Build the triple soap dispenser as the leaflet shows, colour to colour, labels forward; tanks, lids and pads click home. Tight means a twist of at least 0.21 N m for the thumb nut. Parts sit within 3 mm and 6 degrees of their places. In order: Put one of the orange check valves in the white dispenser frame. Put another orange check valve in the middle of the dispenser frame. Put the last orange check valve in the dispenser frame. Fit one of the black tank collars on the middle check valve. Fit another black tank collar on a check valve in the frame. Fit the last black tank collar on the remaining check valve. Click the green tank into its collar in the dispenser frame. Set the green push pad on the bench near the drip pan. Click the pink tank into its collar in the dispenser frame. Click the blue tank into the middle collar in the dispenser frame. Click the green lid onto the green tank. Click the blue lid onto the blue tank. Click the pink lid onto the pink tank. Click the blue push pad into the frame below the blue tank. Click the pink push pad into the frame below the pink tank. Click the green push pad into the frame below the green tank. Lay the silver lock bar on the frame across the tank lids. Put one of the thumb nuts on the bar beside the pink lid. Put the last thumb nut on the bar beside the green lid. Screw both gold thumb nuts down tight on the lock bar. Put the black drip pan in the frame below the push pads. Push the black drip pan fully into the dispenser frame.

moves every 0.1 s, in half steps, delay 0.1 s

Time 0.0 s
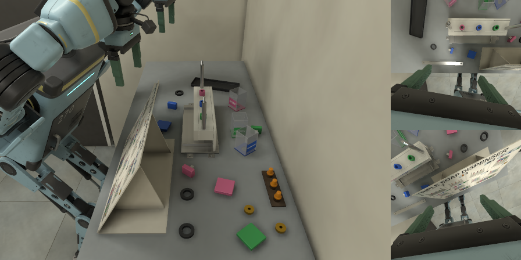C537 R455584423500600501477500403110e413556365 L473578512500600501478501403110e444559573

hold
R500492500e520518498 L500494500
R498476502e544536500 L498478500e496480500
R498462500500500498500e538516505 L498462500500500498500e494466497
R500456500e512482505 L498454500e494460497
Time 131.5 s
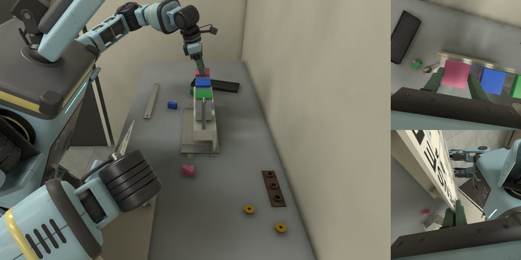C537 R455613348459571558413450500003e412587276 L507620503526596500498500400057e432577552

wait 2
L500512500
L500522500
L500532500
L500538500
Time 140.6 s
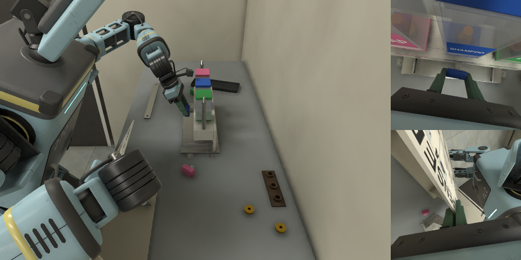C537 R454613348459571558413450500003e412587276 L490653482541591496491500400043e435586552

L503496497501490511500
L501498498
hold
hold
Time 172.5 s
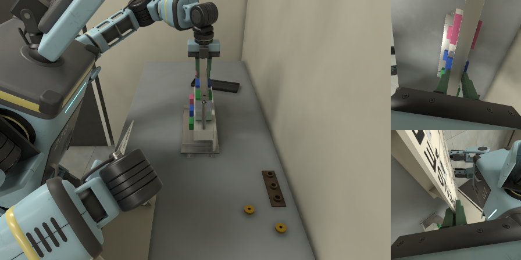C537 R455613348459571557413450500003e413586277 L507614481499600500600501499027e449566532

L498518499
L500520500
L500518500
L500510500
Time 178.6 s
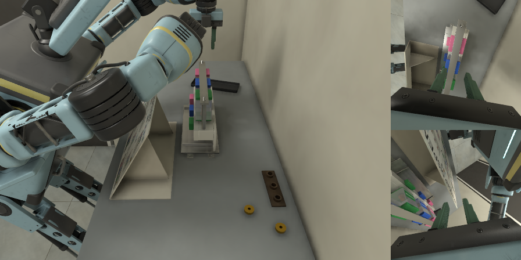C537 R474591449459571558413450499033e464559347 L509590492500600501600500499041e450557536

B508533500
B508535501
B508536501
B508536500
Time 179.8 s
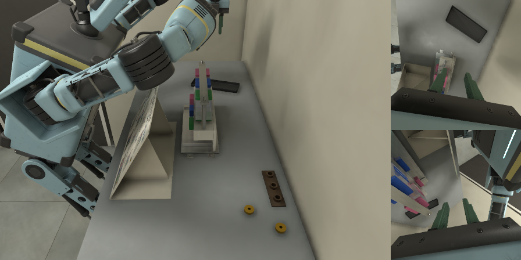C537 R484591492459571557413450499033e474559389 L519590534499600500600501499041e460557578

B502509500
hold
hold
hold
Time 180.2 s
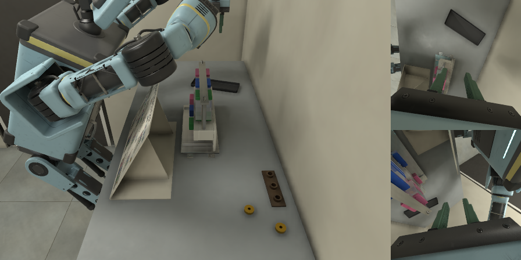C537 R484591495459571557413450499033e475559393 L519590537499600500600501499041e461557582

hold
hold
hold
R508498482496494499500 L513488500
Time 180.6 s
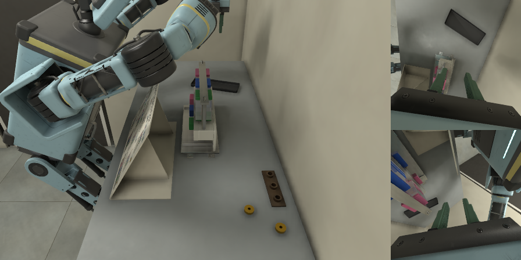C537 R484591495459571557413450499033e475559393 L519590537499600500600501499041e461557582

R520498458490488497500 L528478499
R532512435487484496500 L555490499
R542528417483480494500 L576510499
R549540409482476492500e502510488 L570518500
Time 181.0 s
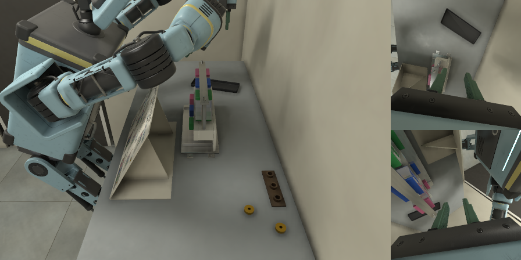C537 R488592486456575550412452495033e475560392 L526587537500600500600500499041e464556576

R549544407480474489500 L548514501
R546544405480474489500 L523506501
R545546405480474489517
R549546407481474487500
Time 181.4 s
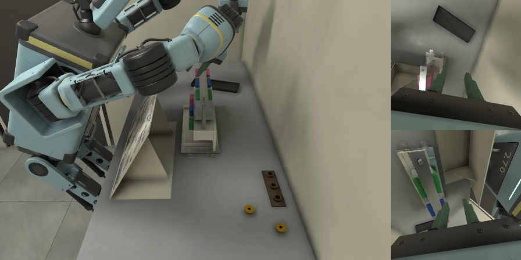C537 R500602463454585527411457484033e476563389 L537590537499600500600501499041e470559568

R551548407483474486500e499508489
R551548409483474486500
R551546409484474484500
R551544409485474482500
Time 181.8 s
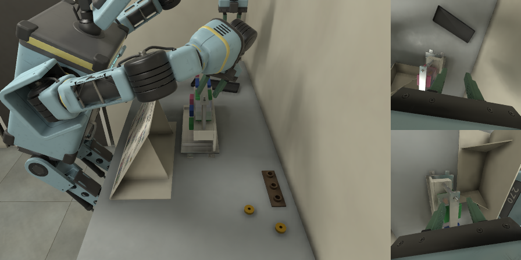C537 R511613442460591508412463471050e476566387 L537590537500600500600500499041e470559568

R551546407485474482500
R551546407487474483500e495508477
R553546410487474483500
R552544412487476481500
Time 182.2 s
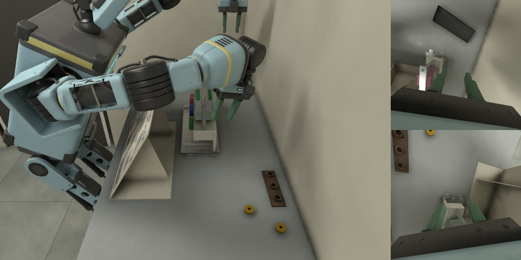C537 R522623421472595491414471457050e475569382 L537590536500600500600500499041e470559568

R554546410490476480500
R554544410492474480500
R554544412492474480500
R554544412492474479500
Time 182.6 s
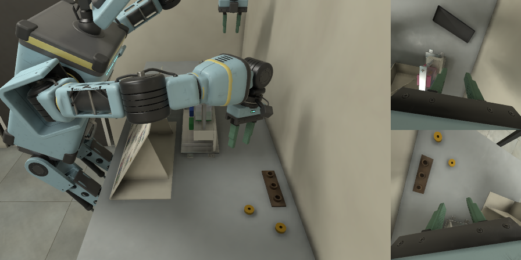C537 R534633401489597480421479443050e474573375 L537590537500600500600500499041e470559568

R554544412492474479500
R554544412494476479500e483518467
R555546415495476477500
R554544417497474478500
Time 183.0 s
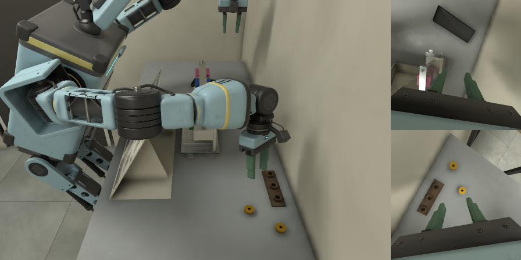C537 R545643382508596474430487430050e471578368 L537590537500600500600500499041e470559568

R554546419499474479500
R550550424499476479500
R548550431500478479500
R535544450501482484500
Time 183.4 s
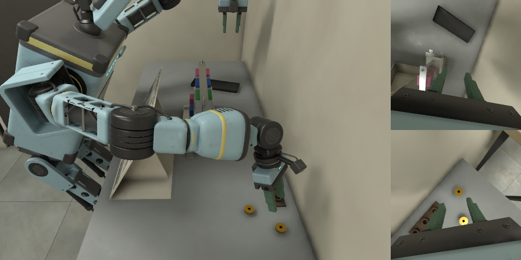C537 R557654364528593476444495418050e468586362 L537590537500600500600500499041e470559568

R522534471500488487500
R509518490
R503504499
hold
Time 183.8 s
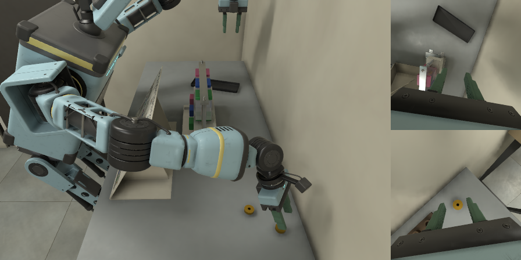C537 R561660358536591478450499413050e467591359 L537590537500600500600500499041e470559568

hold
R500516500
R500532500501498498500
R500540500
R500538500
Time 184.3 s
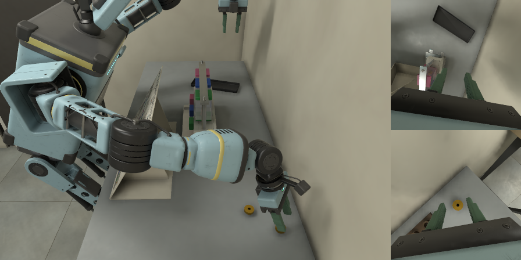C537 R561663358537591478450499413050e467593359 L537590537500600500600500499041e470559568

R498532499
R500524500
R500514500502500501500
hold
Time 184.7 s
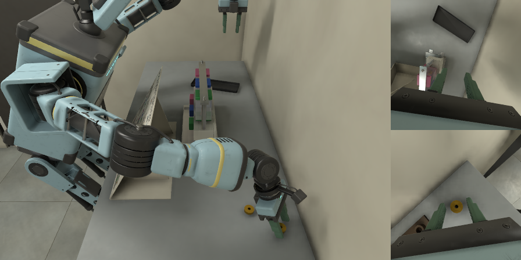C537 R561670358537590479450500413050e468597360 L537590537500600500600500499041e470559568

hold
R500500500500500500469
hold
hold
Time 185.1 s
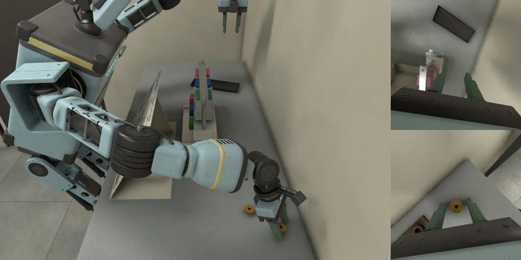C537 R560671358537591479451500413044e468597360 L537590537500600500600500499041e470559568

hold
hold
hold
R498482506500498500500
R494462517500492500500
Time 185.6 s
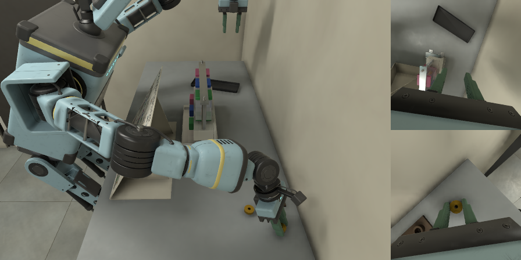C537 R560671358537591479451500413028e468597360 L537590537500600500600500499041e470559568

R488446542500484500500e487458487
R480440567500478500500e486458485
R475440582500476500500e487462487
R472446587499474502500
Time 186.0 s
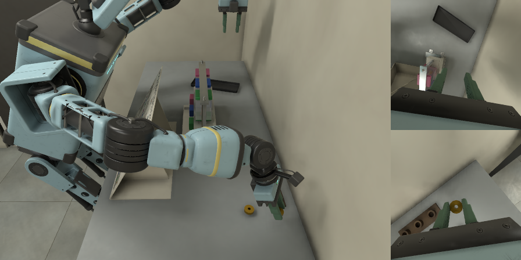C537 R558660367539590483460500408028e465589357 L537590536500600500600500499041e470558568

R473440590500474500500
R470448591500474500500
R472448592500474500500
R472448592501474503500
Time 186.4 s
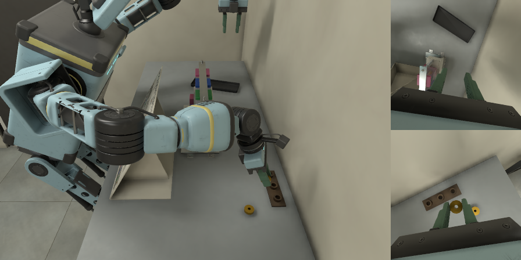C537 R552648387542590491479500402028e463583356 L537590537499600500600501499041e470559568

R472450592501474503500e504470514
R472450592500474500500e506466519
R472452594500474500500
R469454595502474501500
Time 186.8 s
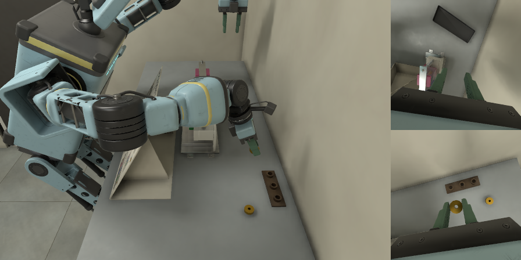C537 R546637407542591500499500400028e464576359 L537590537500600500600500499041e470559568

R469454595500472500500
R469456595500472500500
R471458596500474500500e517472539
R470462598500474500500e517472544
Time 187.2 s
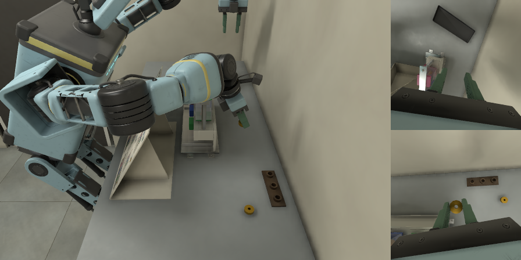C537 R539626428541591508520500402028e467571365 L537590537500600500600500499041e470559568

R468464599500474500500e519476546
R468466599502474501500e519478550
R467468601502474501500
R468472599500474500500
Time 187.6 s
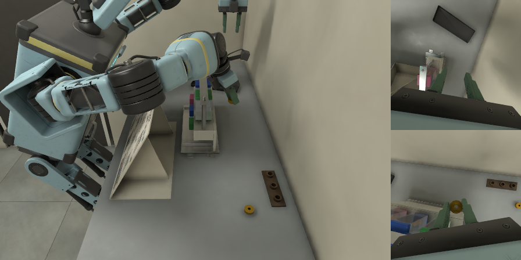C537 R532618451539591517539500408028e471565376 L537590537500600500600500499041e470558568

R467472601500474500500
R467474601500474500500
R467478601500474500500
R465480600500472500500e511488569
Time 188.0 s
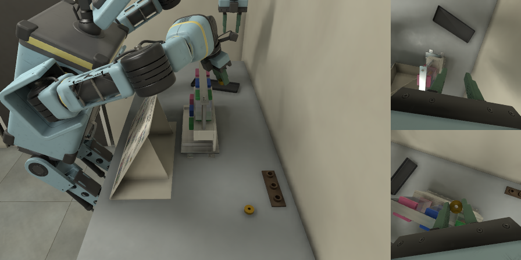C537 R525612473534591524557500418028e475563389 L537590537499600500600501499041e470559568

R465482602501472498500e508488572
R467482603503474499500
R465484602502474501500
R465488600500474500500
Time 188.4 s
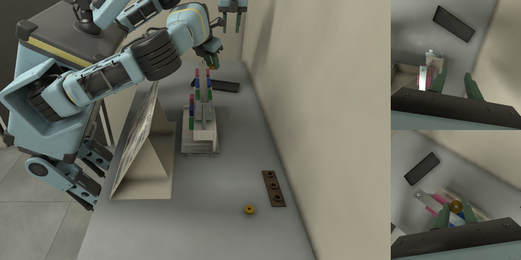C537 R517608496529591531573500431028e478561406 L537590537500600500600500499041e470559568

R468492597500476500500
R470500587500478500500
R479512558501484498500
R490520530503490499500
